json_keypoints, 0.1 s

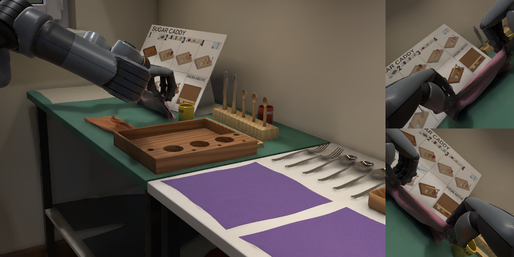R 626 -193 878, 31 -6 -95, 93 -19 31, 0, tips 17 35 122, 24 48 124, 6 45 123, -13 47 121. L 688 -21 876, 27 -14 -95, -84 44 -31, 0, tips 18 -44 122, 25 -58 123, 6 -51 125, -13 -51 121. Base. Camera -591 -1310 1264, 74 61 -29, 64 -77 2
{"right": {"points": [589.3, -186.1, 992.0, 616.7, -191.5, 874.9, 635.3, -195.3, 881.1], "thumb": [16.9, 35.3, 121.9], "index": [23.5, 47.9, 124.1], "middle": [5.6, 45.3, 123.5], "ring": [-12.6, 47.1, 121.3]}, "left": {"points": [655.6, -4.3, 990.1, 680.0, -16.6, 872.9, 696.9, -25.4, 879.0], "thumb": [18.0, -43.7, 122.1], "index": [24.6, -58.3, 123.2], "middle": [5.6, -51.5, 124.8], "ring": [-12.9, -51.2, 120.9]}, "base": [0.0, 0.0, 0.000]}

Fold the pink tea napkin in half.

{"right": {"points": [570.6, -179.3, 989.7, 600.1, -185.2, 873.1, 618.6, -188.9, 879.7], "thumb": [22.2, 68.4, 105.6], "index": [21.5, 25.6, 111.8], "middle": [5.6, 36.1, 118.5], "ring": [-13.0, 47.0, 121.4]}, "left": {"points": [637.8, 3.5, 986.3, 663.5, -10.0, 869.5, 680.8, -19.0, 876.1], "thumb": [22.3, -75.9, 103.0], "index": [23.2, -42.5, 116.0], "middle": [5.6, -38.7, 118.5], "ring": [-13.0, -51.2, 121.0]}, "base": [0.1, 0.0, 0.000]}
